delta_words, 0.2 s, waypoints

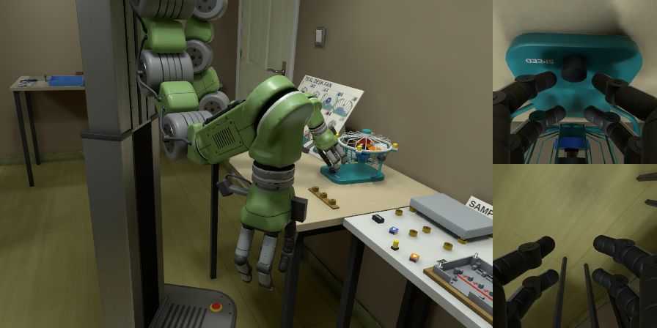R 48 362 487, 0 100 0, 47 0 88, 35, tips 19 -26 146, 18 25 147, -18 25 147, -18 -25 146. L 346 462 1258, 53 83 17, -31 1 95, 32, tips 18 23 146, 18 -25 147, -18 -17 145, -18 17 145. Base. Camera 516, 2 36 93, 100 -5 0

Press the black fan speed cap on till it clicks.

R right 0 ccw 1 close 1t500500500i500500500m500500500r500500500 L up 8 near 1 tipaway 0 close 2t500500500i500502500m500494502r500505502 B500500500
